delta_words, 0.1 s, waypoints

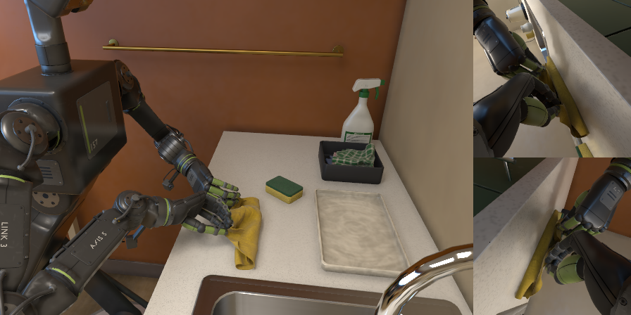R -28 524 650, 87 44 -21, 23 0 97, 0, tips 15 43 122, 21 55 125, 4 54 125, -13 50 122, -28 53 109. L -9 525 764, 91 41 -4, 5 0 100, 0, tips 17 -42 123, 22 -56 125, 3 -54 124, -12 -50 122, -27 -52 109. Base. Camera 1483, 0 46 89, 100 0 0

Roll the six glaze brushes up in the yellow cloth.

R left 6 down 3 away 1 tipleft 1t501504499i500496498m500499499r500501500l500500500 L left 1 down 3 tipaway 0t501482492i499513495m501503498r500499500l500499500 B500500500
